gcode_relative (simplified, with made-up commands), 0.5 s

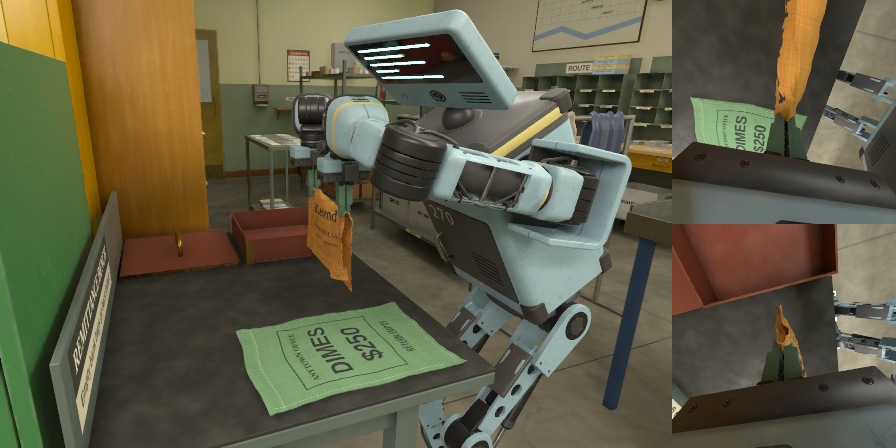R 382 -249 213, -1 0 -100, -100 0 1, 3. L 375 -49 210, -2 0 -100, -100 1 2, 3. Base. Camera 734 831 468, -34 -89 -29, -93 36 1

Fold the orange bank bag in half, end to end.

T1 G91 G1 X9.1 Y0.5 Z-23.0 A0.0 B0.0 C0.0 S4.9
T2 G91 G1 X16.0 Y0.6 Z-22.0 A0.1 B-0.5 C0.0 S4.7
